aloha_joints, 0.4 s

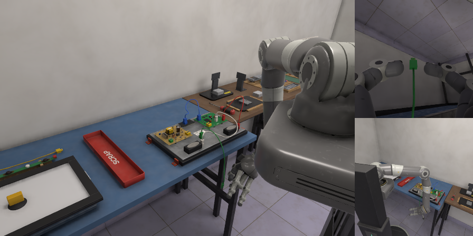R joints 61 91 -12 91 -76 -55 -70, 319 -319 644, 49 30 -82, -42 90 8, 31, tips 0 -28 158, 30 125 157, 0 26 160, -30 125 157. Torso joints 918. Base. Camera 94 578 1447, 44 -77 -46, -86 -51 3
[1.060, 1.595, -0.208, 1.580, -1.318, -0.957, -1.228, 0.21, 0.000, -0.028, 0.158, 0.030, 0.125, 0.157, 0.000, 0.026, 0.160, -0.030, 0.125, 0.157, 0.918, 0.000, 0.000, 0.000]

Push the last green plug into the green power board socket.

[1.046, 1.609, -0.191, 1.567, -1.307, -0.946, -1.225, 0.20, 0.000, -0.028, 0.158, 0.030, 0.125, 0.157, 0.000, 0.026, 0.160, -0.030, 0.125, 0.156, 0.918, 0.000, 0.000, 0.000]
